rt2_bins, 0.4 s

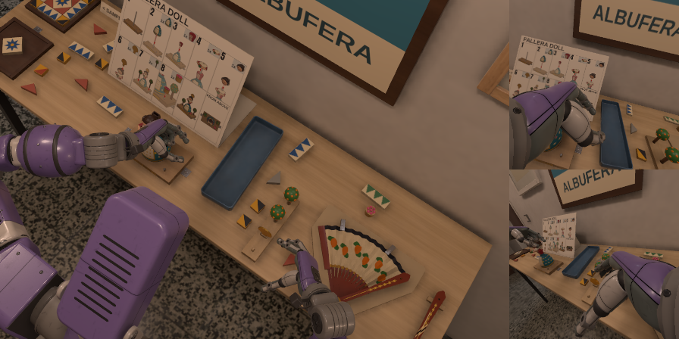R 441 -171 156, -18 68 -71, 97 26 0, 96, tips 15 -12 123, 21 106 124, 4 106 125, -13 107 122. L 534 174 195, 32 -62 -72, -90 -44 -1, 23, tips 15 -21 124, 15 -73 126, 6 -43 75, -10 -40 66. Base. Camera 65 -292 1383, 40 22 -89, 58 -81 6

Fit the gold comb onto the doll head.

0 128 128 128 128 128 128 0 128 128 128 128 128 128 128 128 128 128 128 128 127 58 101 120 126 95 194 128 128 128 128 128 128 128 128 128 128 128 128 128 128 128
